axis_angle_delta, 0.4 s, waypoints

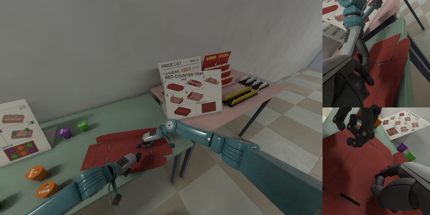R 500 39 797, 2 19 -98, 10 98 19, 0, tips 33 78 94, 30 110 121, 5 40 64. L 381 103 821, 15 -11 -98, -80 58 -18, 20, tips 9 -25 103, 16 -76 108, 6 -44 74. Base. Camera 147 -9 1387, 77 -7 -64, -9 -100 0

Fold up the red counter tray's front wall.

right position: -0.3 -0.8 -2.5; rotation: -0.97 0.05 0.24 6.1; thumb: 0.1 0.1 0.0; index: -0.1 -3.6 0.5; middle: 0.0 0.0 0.0
left position: -1.1 -0.1 -1.4; rotation: -0.02 0.31 -0.95 0.3; gripper: 2.7; thumb: 0.7 0.7 0.3; index: 0.0 0.0 0.0; middle: 0.0 0.0 -0.1
base: 0.0 0.0 0.0
